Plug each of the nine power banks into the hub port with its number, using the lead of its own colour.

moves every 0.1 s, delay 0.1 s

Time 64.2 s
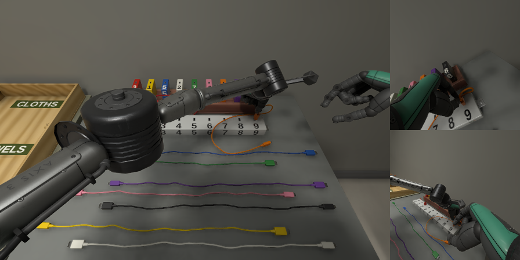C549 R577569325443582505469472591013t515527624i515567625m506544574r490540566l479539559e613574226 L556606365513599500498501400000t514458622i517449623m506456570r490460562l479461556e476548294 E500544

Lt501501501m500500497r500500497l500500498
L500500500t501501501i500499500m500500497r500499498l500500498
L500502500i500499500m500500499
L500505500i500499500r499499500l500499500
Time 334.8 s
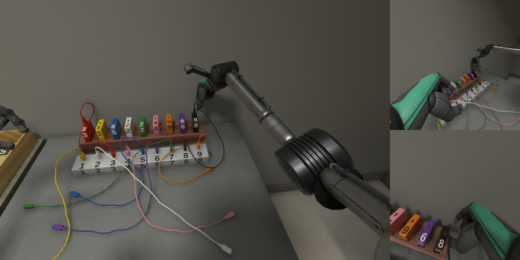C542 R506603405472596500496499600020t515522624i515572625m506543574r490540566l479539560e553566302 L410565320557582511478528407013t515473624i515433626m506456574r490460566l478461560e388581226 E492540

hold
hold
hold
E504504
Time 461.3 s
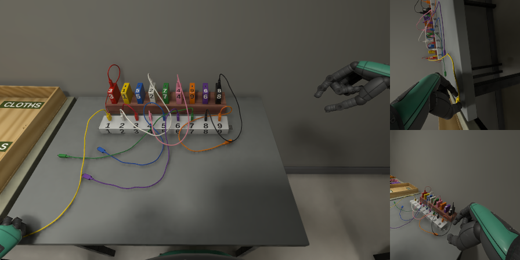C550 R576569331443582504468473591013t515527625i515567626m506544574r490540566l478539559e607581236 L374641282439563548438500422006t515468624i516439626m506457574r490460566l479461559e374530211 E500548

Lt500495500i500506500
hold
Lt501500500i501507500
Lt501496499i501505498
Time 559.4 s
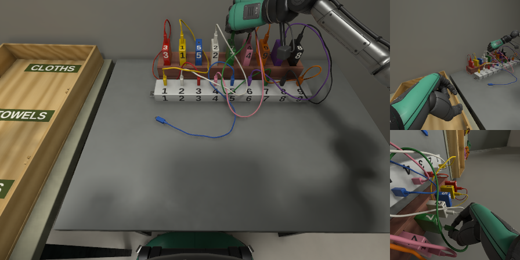C555 R532574394499567574400495503000t517537625i516557626m507545564r490543557l478541552e593553285 L401565304555582516486528405013t515472624i515433625m506456574r490460566l479461559e382522191 E500548

R500504501500498496500
hold
hold
hold
R499502499
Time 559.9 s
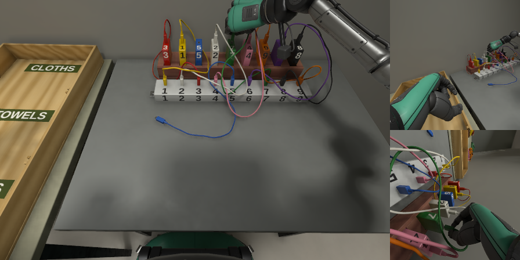C555 R532576395500567574400499501000t517537625i516557626m507545564r490543557l478541552e592553286 L401565304555582516486528405013t515472624i515433625m506456574r490460566l479461559e382522191 E500548

R498504498i501492498m500499501r500500501
hold
hold
hold
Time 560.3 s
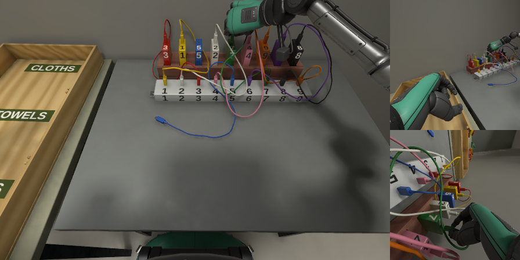C555 R532577394500567574400499501000t516537625i516558626m507544565r490543558l478541552e592553286 L401565304555582516486528405013t515472624i515433625m506456574r490460566l479461559e382522191 E500548

R500502500
R499503500t502508498i501490497
R499503500t503510497i502488496m500501499r500500499
R500504500t503511496i502487495r500500498l500500499e502498500
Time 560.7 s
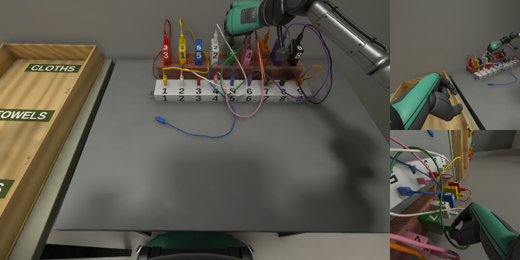C555 R531577394500567574400499501000t515537625i516557626m507544565r490543558l478541552e592553286 L401565304555582516486528405013t515472624i515433625m506456574r490460566l479461559e382522191 E500548

R500506500t503513496i502486495
R501507500t504514495i503485494m500500499
Rt504515495r500501499
hold
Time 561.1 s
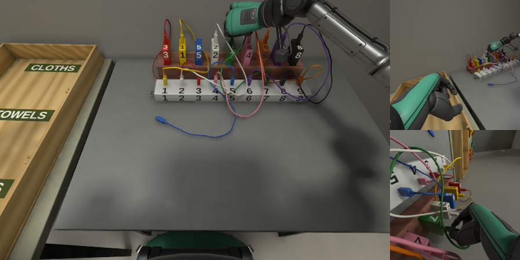C555 R531577394500566575400499501000t515538624i516557626m507545563r490543556l478541551e593553286 L401565304555582516486528405013t515472624i515433625m506456574r490460566l479461559e382522191 E500548

hold
Rt505514495i502484494
hold
R503505501499498500500t505515495i502483493
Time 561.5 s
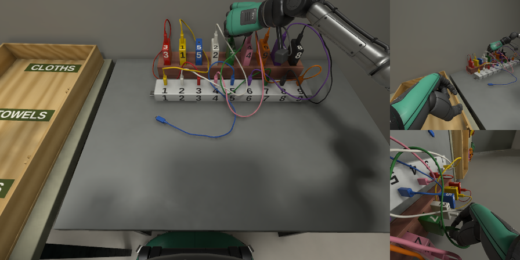C555 R531577394500566575400499501000t515538624i516557626m507545563r490543556l478541551e593553286 L401565304555582516486528405013t515472624i515433625m506456574r490460566l479461559e382522191 E500548

R504505502499497500500
hold
R502505501
hold
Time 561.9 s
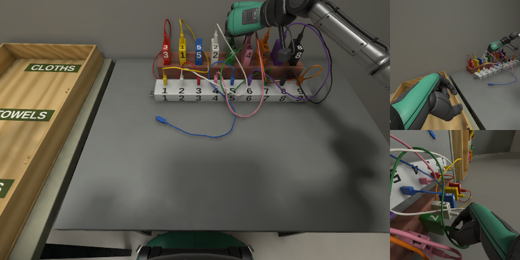C555 R532577394498566575400498498000t515538624i516557626m507545563r490543556l478541551e592553286 L401565304555582516486528405013t515472624i515433625m506456574r490460566l479461559e382522191 E500548

hold
R502503501
R502501501
R502500500
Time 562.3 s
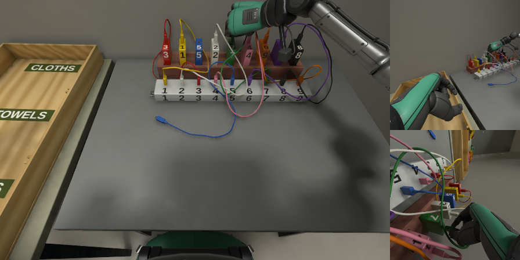C555 R532577394498567575400498498000t515538624i516557626m507545563r490543556l478541551e592553286 L401565304555582516486528405013t515472624i515433625m506456574r490460566l479461559e382522191 E500548

hold
R500502500
R500504500
R500506500
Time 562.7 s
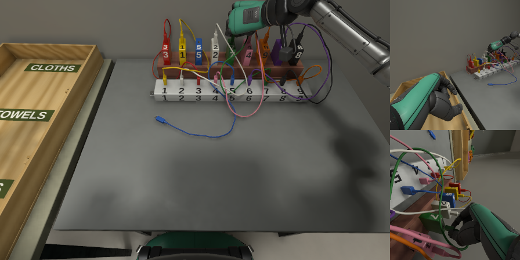C555 R532577394498567574400499498000t517537624i516557625m507545563r490543556l478541551e593553286 L401565304555582516486528405013t515472624i515433625m506456574r490460566l479461559e382522191 E500548

R500507500
hold
R501507501
hold
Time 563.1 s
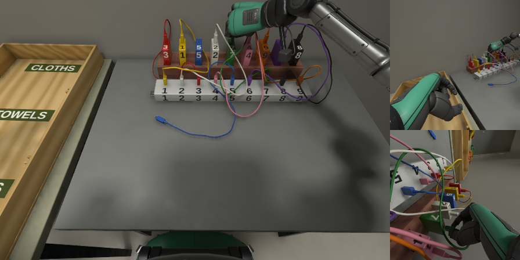C555 R532577394498566575400498498000t516537624i516557625m507545563r490543556l478541551e593553286 L401565304555582516486528405013t515472624i515433625m506456574r490460566l479461559e382522191 E500548

hold
hold
Rt506524490i505476489
R500508502t507532484i507469483
R500509502t507533484i507468483
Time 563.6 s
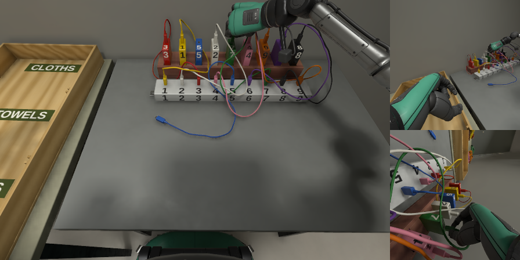C555 R532577394498566575400498498000t516538624i516557625m507545563r490543556l478541551e593553286 L401565304555582516486528405013t515472624i515433625m506456574r490460566l479461559e382522192 E500548

R501511502
R501512502t507532484
R501513502
hold
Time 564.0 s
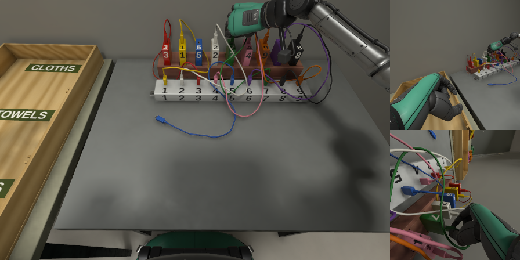C555 R532578394497566575400498498000t515539624i516557625m507545563r490543556l478541551e592554286 L401565304555582516486528405013t515472624i515433625m506456574r490460566l479461559e382522192 E500548

Rt504531484i507467482
hold
hold
hold
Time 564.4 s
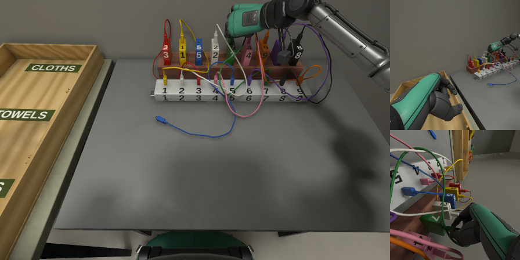C555 R532578394497566575400498498000t513540623i516558626m507545563r490543556l478541551e593554286 L401565304555582516486528405013t515472624i515433625m506456574r490460566l479461559e382522192 E500548

hold
hold
hold
R506507503
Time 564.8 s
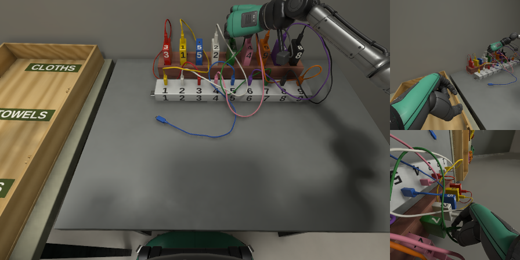C555 R531579394497566575400498498000t510542622i516558626m507545563r490543556l478541551e592554286 L401565304555582516486528405013t515472624i515433625m506456574r490460566l479461559e382522192 E500548

R507506503t509527487i507467483
R508505503
R509505503
hold
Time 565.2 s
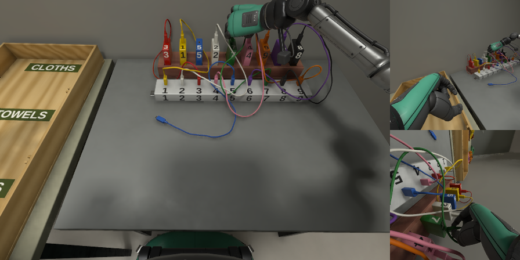C555 R532578394497567575400498498000t510542622i516559626m507545563r490543556l478541551e593554286 L401565304555582516486528405013t515472624i515433625m506456574r490460566l479461559e382522192 E500548

hold
hold
R506507502499502505500t507526488i506468484
R506507502499503511500t507525489i506469485
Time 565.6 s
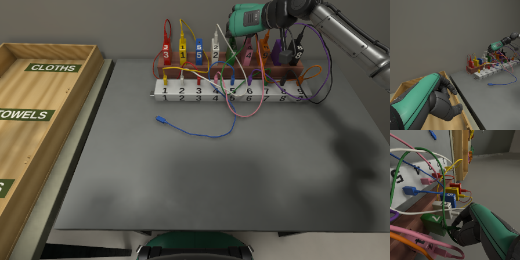C555 R533578394497566575400498498000t511541623i516559626m507545563r490543556l478541551e593554286 L401565304555582516486528405013t515472624i515433625m506456574r490460566l479461559e382522192 E500548

R506507502499504515500t507524489i506470486
R506508502500504514500
R504508502500502509500i506471486
Rt507523490i506471487
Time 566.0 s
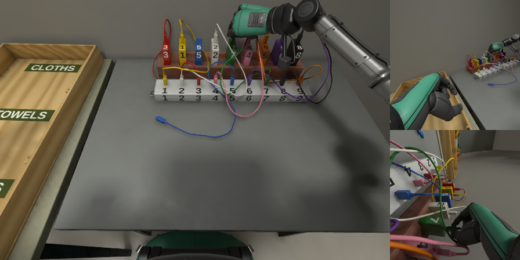C555 R533578394488565575402479502000t511541623i516559626m507545563r490543556l478541551e594559282 L401565304555582516486528405013t515472624i515433625m506456574r490460566l479461559e382522192 E500548

R502507502
hold
R502507502499501500500t507525489i506469485
R502508502499502501500t507527488i506467484
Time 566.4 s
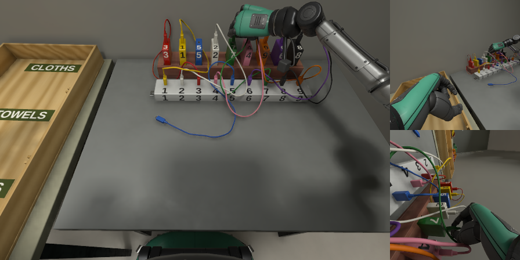C555 R534578394486564576403476502000t511541623i516559626m507545563r490543556l478541551e594560282 L401565304555582516486528405013t515472624i515433625m506456574r490460566l479461559e382522192 E500548

R503510502499502502500t507527487
R504511503499502503500i506467483
R504512503499502503500
hold
